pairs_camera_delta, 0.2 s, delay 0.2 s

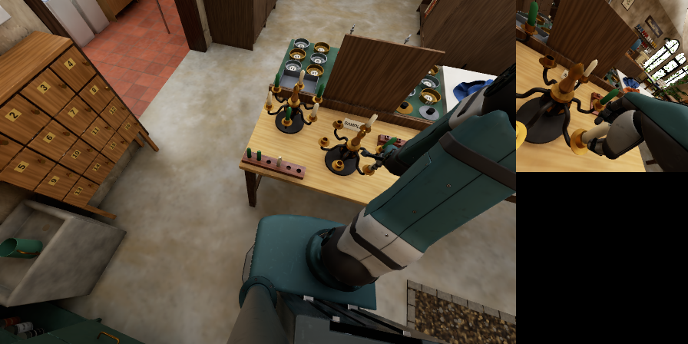R 458 -32 771, 1 39 92, 67 -68 28, 25, tips 15 27 125, 24 68 125, 7 67 125. Base. Camera 885, 0 -43 -90

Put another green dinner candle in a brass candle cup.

position x=-13 y=-26 z=-41 rotation rx=-0.1 ry=-0.8 rz=-1.9 grip=+5 thumb thumb_x=+0 thumb_y=-3 thumb_z=-1 index index_x=+0 index_y=+1 index_z=+0 middle middle_x=+0 middle_y=+2 middle_z=+0 | base forward=+0 left=+0 turn_left=+0.0
